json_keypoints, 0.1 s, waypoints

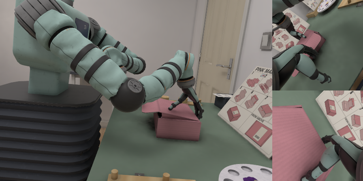R 514 -50 874, -30 -7 -95, 92 22 -31, 81, tips 13 -22 97, 18 100 97, 3 101 99. L 293 -20 886, -7 1 -100, -97 24 7, 70, tips 13 2 104, 18 -80 105, 3 -81 105. Base. Camera 324 -799 1117, 0 98 -21, 100 1 8
{"right": {"points": [550.0, -41.8, 988.0, 467.3, -61.7, 889.6, 560.2, -39.2, 858.3], "thumb": [12.9, -21.7, 97.2], "index": [17.9, 100.3, 97.3], "middle": [3.4, 100.9, 98.9]}, "left": {"points": [300.9, -22.1, 1005.3, 249.2, -9.4, 888.7, 336.5, -31.3, 882.5], "thumb": [12.9, 2.1, 104.4], "index": [17.5, -80.5, 105.2], "middle": [3.0, -81.0, 105.0]}, "base": [0.0, 0.0, 0.000]}

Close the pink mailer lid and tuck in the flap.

{"right": {"points": [553.0, -41.3, 988.3, 467.6, -61.8, 892.4, 559.6, -39.5, 858.4], "thumb": [12.6, -21.6, 97.4], "index": [18.0, 101.1, 97.3], "middle": [3.3, 100.1, 98.7]}, "left": {"points": [310.2, -23.1, 993.8, 258.5, -10.4, 877.2, 345.7, -32.2, 870.9], "thumb": [13.1, 2.8, 103.8], "index": [17.5, -80.1, 105.1], "middle": [3.7, -80.2, 105.1]}, "base": [0.9, -0.1, 0.000]}
